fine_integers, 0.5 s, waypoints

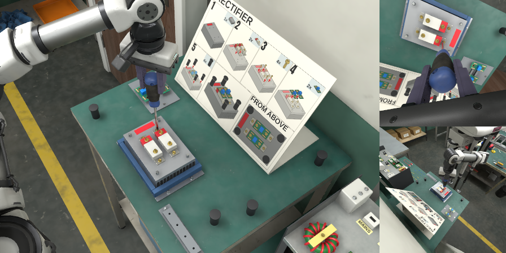R 582 310 243, -1 0 -100, -73 69 1, 33. Base. Camera 430 -288 906, 23 55 -80, 93 -38 0
58226,31011,24322,12384,-28770,-96,3293,0,0,0

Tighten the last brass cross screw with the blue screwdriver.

58701,30995,24407,26491,-16912,-191,2401,-8,-2,1
